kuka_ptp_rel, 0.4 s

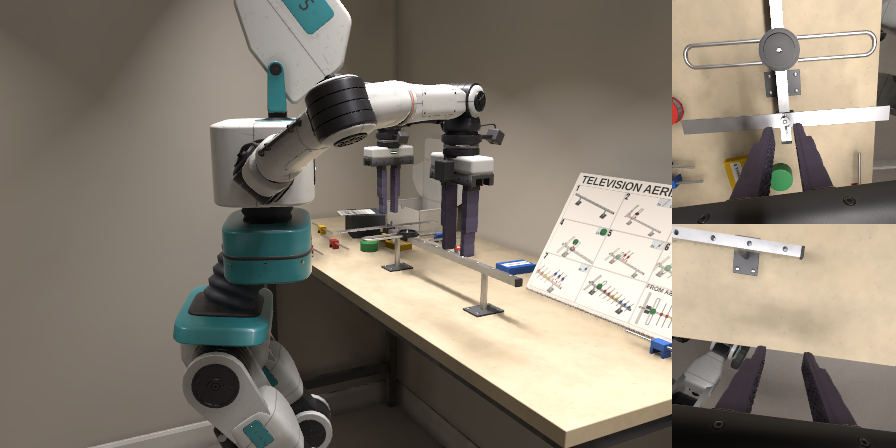R joints 137 59 -123 111 -66 90 25, 400 -300 181, 0 0 -100, 35 -94 0, 46. L joints 115 59 -98 125 108 -93 1, 350 230 153, 0 0 -100, -91 -42 0, 24. Torso joints 309. Base. Camera 119 -1351 452, 5 98 -21, 100 -6 -1

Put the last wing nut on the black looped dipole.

R: PTP_REL {A1 0.00, A2 0.06, A3 -0.01, A4 -0.06, A5 0.00, A6 0.03, A7 -0.10}
L: PTP_REL {A1 2.50, A2 17.17, A3 -0.71, A4 -1.31, A5 -2.97, A6 -7.79, A7 -16.66}
